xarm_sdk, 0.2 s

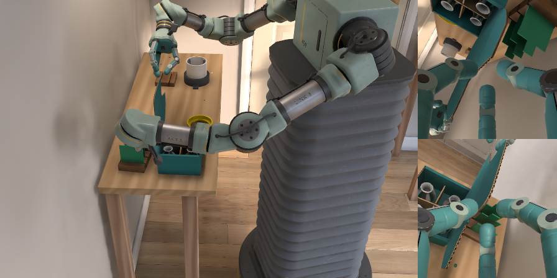R 524 -211 294, 24 83 -50, 96 -28 0, 22, tips 0 -19 146, 16 10 146, -16 9 146. L 593 27 212, -22 -74 -64, 63 40 -67, 23, tips 0 19 147, 17 -10 146, -17 -10 146. Base. Camera 679 1188 1042, -18 -79 -59, -98 22 0
right.set_servo_cartesian([524.4, -210.9, 293.6, 179.6, -59.9, 74.3])
right.set_gripper_position(132)
right.move_thumb(0.0, -19.5, 146.5)
right.move_index(16.2, 9.8, 146.3)
right.move_middle(-16.3, 9.4, 146.3)
left.set_servo_cartesian([592.7, 26.7, 212.4, -133.9, 22.2, 143.5])
left.set_gripper_position(135)
left.move_thumb(0.0, 19.2, 146.6)
left.move_index(16.5, -9.9, 146.5)
left.move_middle(-16.6, -9.8, 146.5)
base.move(0.0, 0.0, 0.0)

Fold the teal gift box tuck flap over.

right.set_servo_cartesian([528.4, -200.5, 286.1, 179.6, -59.8, 74.3])
right.set_gripper_position(133)
right.move_thumb(0.0, -18.9, 145.9)
right.move_index(16.5, 10.0, 146.4)
right.move_middle(-16.5, 9.6, 146.5)
left.set_servo_cartesian([592.7, 26.4, 212.4, -133.9, 22.2, 143.5])
left.set_gripper_position(139)
left.move_thumb(0.0, 19.9, 146.9)
left.move_index(16.8, -9.9, 146.6)
left.move_middle(-16.9, -9.9, 146.6)
base.move(0.1, 0.1, 0.0)
